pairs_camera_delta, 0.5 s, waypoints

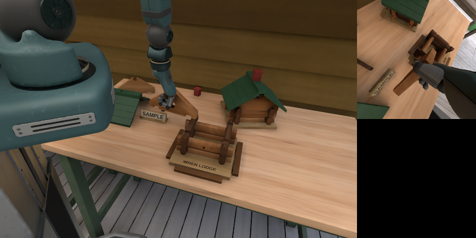R -84 -69 794, -56 50 65, 71 70 8, 0, tips 59 88 73, 22 58 86, 5 58 90. Base. Camera 1375, 2 -82 -57

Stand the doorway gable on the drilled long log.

position x=+87 y=+57 z=-73 rotation rx=+0.0 ry=-3.2 rz=-2.1 thumb thumb_x=-9 thumb_y=+2 thumb_z=-2 index index_x=+0 index_y=+0 index_z=+0 middle middle_x=+0 middle_y=+0 middle_z=+0
